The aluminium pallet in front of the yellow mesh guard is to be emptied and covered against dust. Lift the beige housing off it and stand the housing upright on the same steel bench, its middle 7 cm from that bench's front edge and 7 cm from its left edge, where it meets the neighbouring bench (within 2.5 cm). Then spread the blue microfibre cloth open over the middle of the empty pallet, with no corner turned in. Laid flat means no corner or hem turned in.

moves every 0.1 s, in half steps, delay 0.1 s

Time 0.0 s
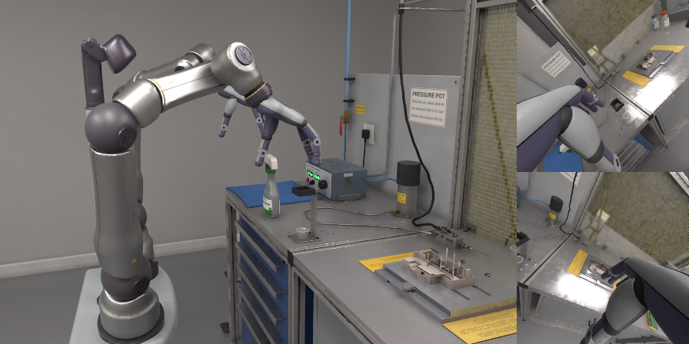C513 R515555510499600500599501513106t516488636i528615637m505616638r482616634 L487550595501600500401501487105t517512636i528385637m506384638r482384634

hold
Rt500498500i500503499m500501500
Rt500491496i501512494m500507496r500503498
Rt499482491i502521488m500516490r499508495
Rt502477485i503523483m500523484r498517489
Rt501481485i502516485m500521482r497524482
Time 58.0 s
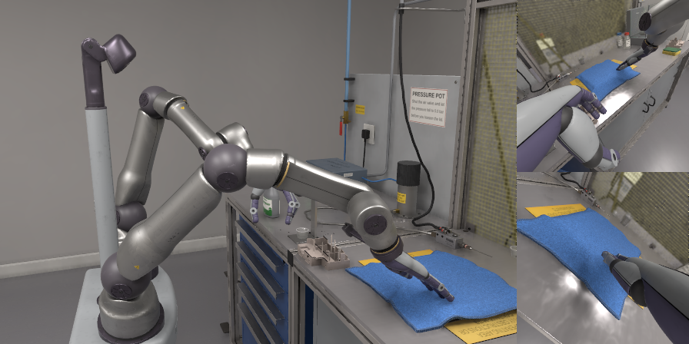C513 R572629477489599496591511540031t561614582i533659605m505664618r478661606 L507600541495593463400496503070t516492637i526406638m506406638r484405634

R463428490m500503497
R447424486499502502500m500507493
R433426480499504502500m500507492
R423432477499504502500m500506493
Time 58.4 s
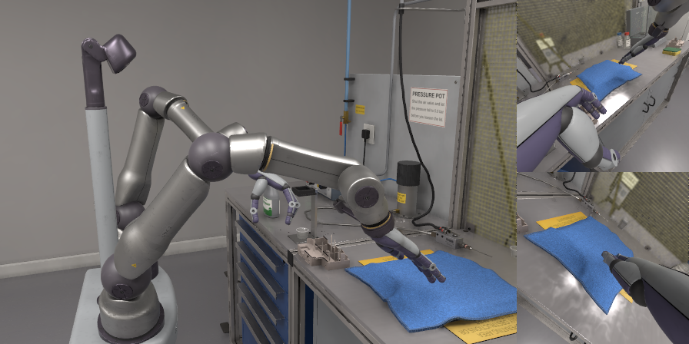C513 R563614474488599495591513539031t561614582i533659605m505666616r478661606 L507600541495593463400496503070t516492637i526406638m506406638r484405634

R422438479499504502500
R425442481502504501500
R438454482502504501500
R455468487
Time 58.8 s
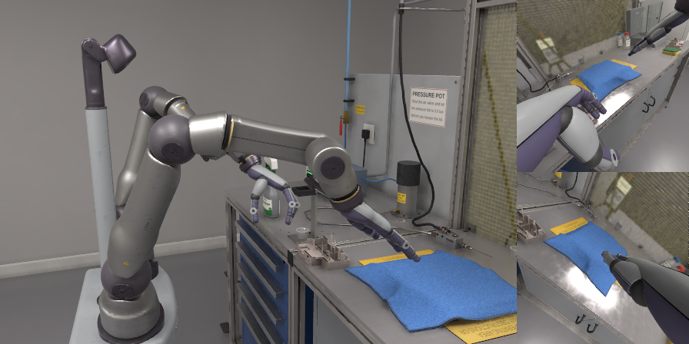C513 R548602470488599496592513537034t561614582i533659605m505670611r478661606 L507600541495593462400496503070t516492637i526406638m505406638r484405634

R476482494499502502500
R490492498
hold
hold
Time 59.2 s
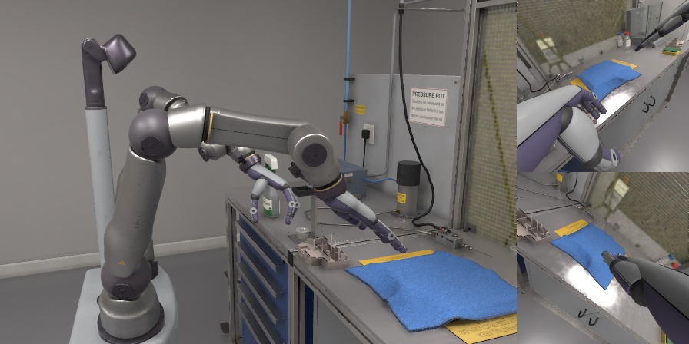C513 R542597468487599496593514535034t561614582i533659605m505670611r478661606 L507600541495593463400496503070t516492637i526406638m505406638r484405634

hold
R517508507
R535518515501502498500
R552528525501504498500
R565532530502506496500
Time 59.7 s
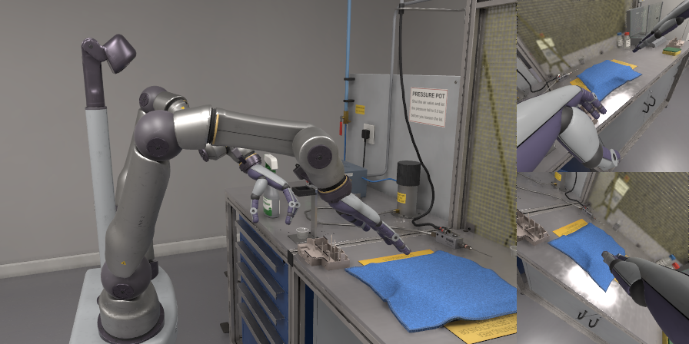C513 R547600470488599496593513534034t561614582i533659605m505670611r478661606 L507600541495593463400496503070t516492637i526406638m506406638r484405634

R576538535500506496500
R580540537500506496500
R581542539502506496500
R579542539502506494500
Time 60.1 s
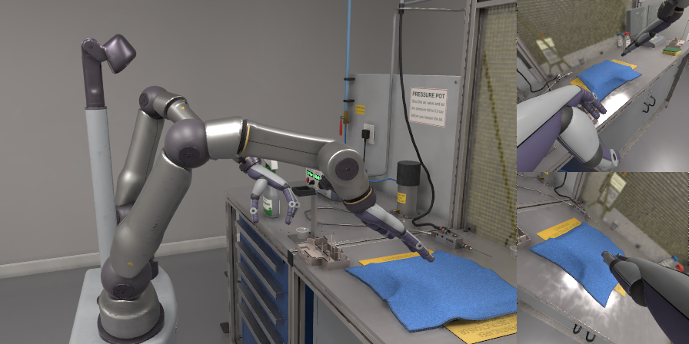C513 R561607477489599497595511530034t561614582i533659605m506670611r478661606 L507600541495593463400496503070t516492637i526406638m506406638r484405634

R579542539501506494500
R580542537501508494500
R580542537501508494500
R576542535500506496500
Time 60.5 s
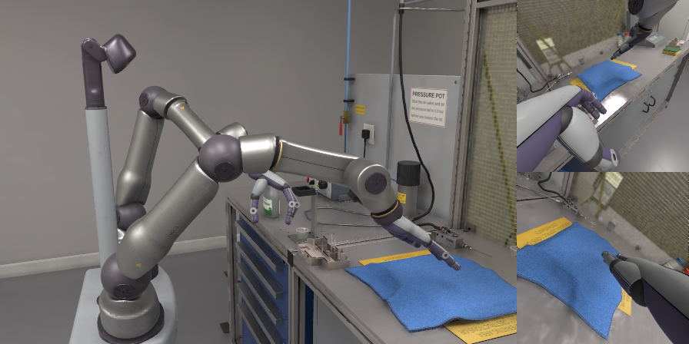C513 R579616486492600499596508525034t561614582i533659605m505670611r478661606 L507600541495593463400496503070t516492637i526406638m506406638r484405634

R569542532500504496500
R562544529500506496500
R552544525
R543544521502504496500
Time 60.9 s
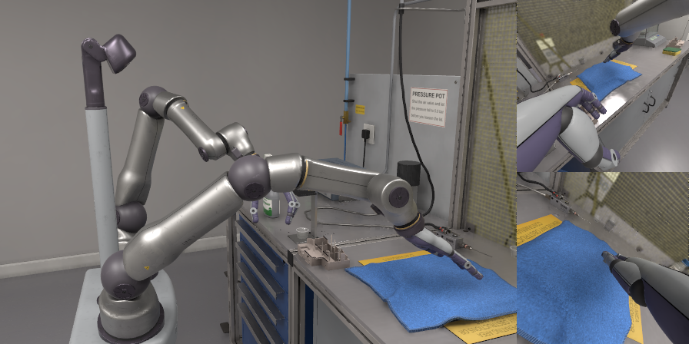C513 R594626493495600499598505521034t561614582i533659605m506670611r478661606 L507600541495593463400496503070t516492637i526406638m505406638r484405634

R529540513
R517534507
R513522506499498497500
R512512503499496497500
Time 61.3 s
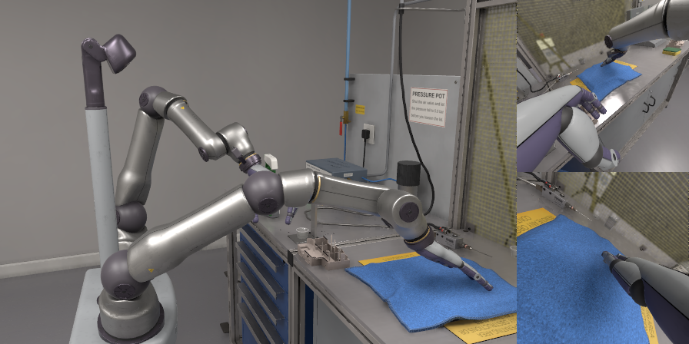C513 R602635497497600500598503519035t561614582i533659605m505672608r478661606 L507600541495593463400496503070t516492637i526406638m505406638r484405634

R514512504502494496500m500497504
R515512505502494496500
R514510504501494498500m500496505
R512506503500494500500
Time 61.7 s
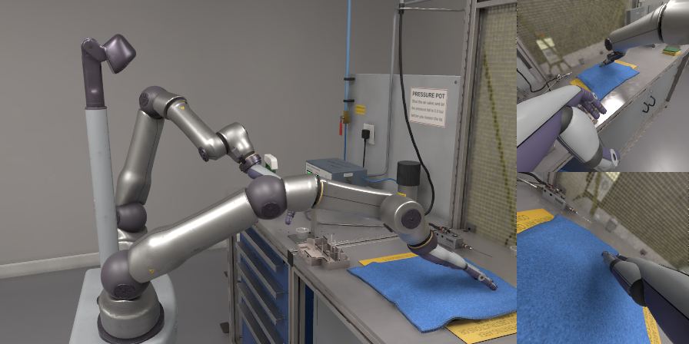C513 R605636498502600500597498523035t561614582i533659605m506672608r478661606 L507600541495593463400496503070t516492637i526406638m506406638r484405634

R507492503m500495505
R502474501m500496505
R498454499m500497504
R492440499m500501499
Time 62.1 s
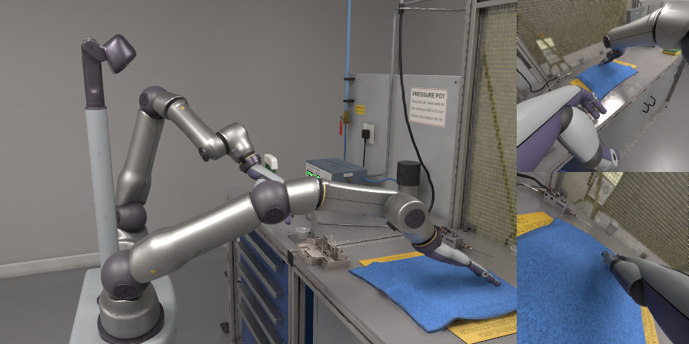C513 R607632498502600501597498525032t561614582i533659605m506668613r478661606 L507600541495593463400496503070t516492637i526406638m506406638r484405634

R469434491m500502497
R448436480
R430442470499498502500
R420454468498498506500
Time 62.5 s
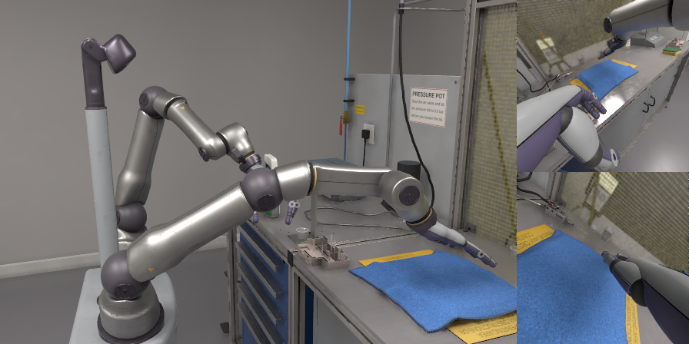C513 R599619495501600500597499525033t561614582i533659605m506669611r478661606 L507600541495593462400496503070t516492637i526406638m506406638r484405634

R416462462499500506500
R415468461499498508500
R413468458499498508500
R413468460499498508500
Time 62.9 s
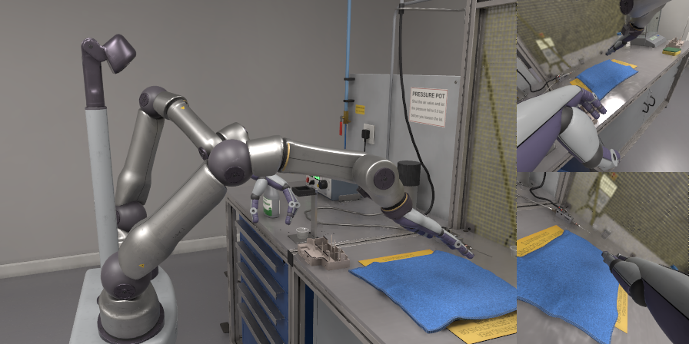C513 R583611487498600499597502526033t561614582i533659605m506670611r478661606 L507600541495593462400496503070t516492637i526406638m505406638r484405634

R413468460499498508500
R413470460499498508500
R413470458499498508500
R413470458499498508500
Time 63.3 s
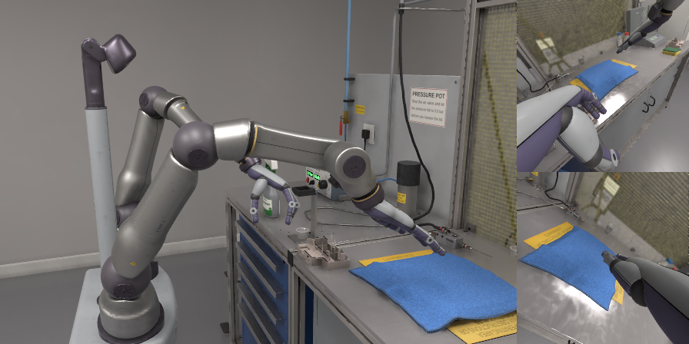C513 R561603477492600498596508528033t561614582i533659605m506670611r478661606 L507600541495593462400496503070t516492637i526406638m505406638r484405634

R420470463497498507500
R431474468497498507500
R449482476
R470490485500500504500
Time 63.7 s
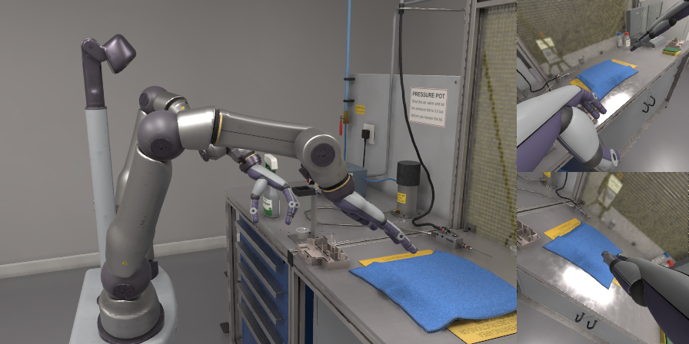C513 R546598470488599496595512529033t561614582i533659605m505670611r478661606 L507600541495593462400496503070t516492637i526406638m505406638r484405634

R485494494
hold
R500500500
hold
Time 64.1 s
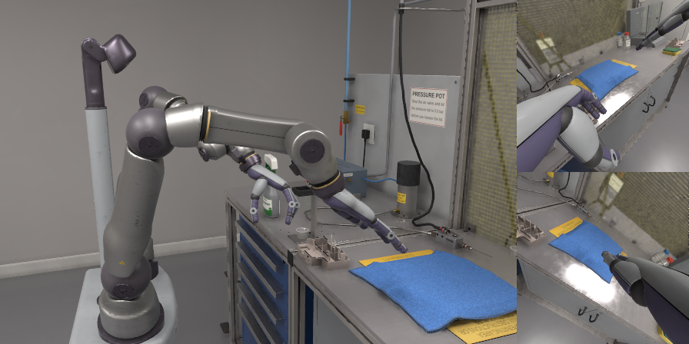C513 R542596468487599496595514529033t561614582i533659605m505670611r478661606 L507600541495593463400496503070t516492637i526406638m505406638r484405634

hold
hold
hold
hold
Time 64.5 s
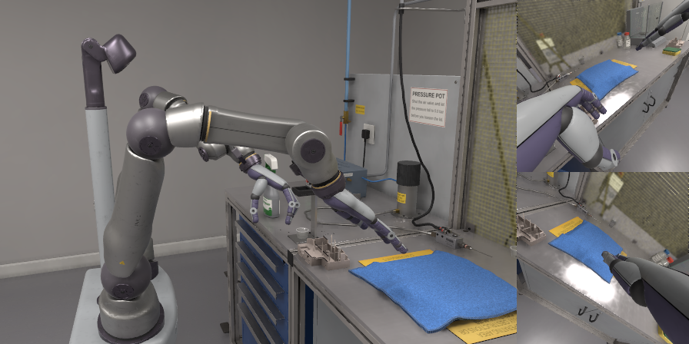C513 R542596468486599496595514529033t561614582i533659605m506670611r478661606 L507600541495593463400496503070t516492637i526406638m506406638r484405634

hold
hold
hold
hold
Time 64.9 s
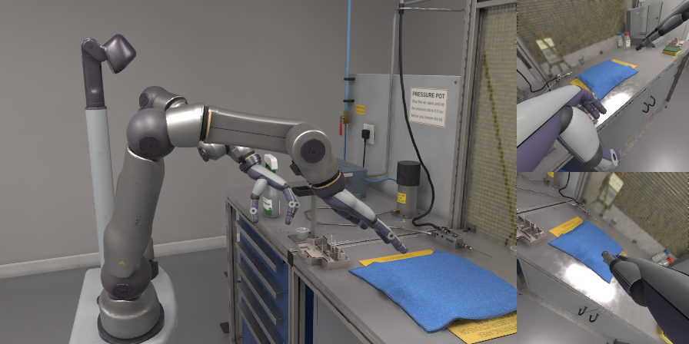C513 R542596468486599496595514529033t561614582i533659605m506670611r478661606 L507600541495593463400496503070t516492637i526406638m505406638r484405634

done
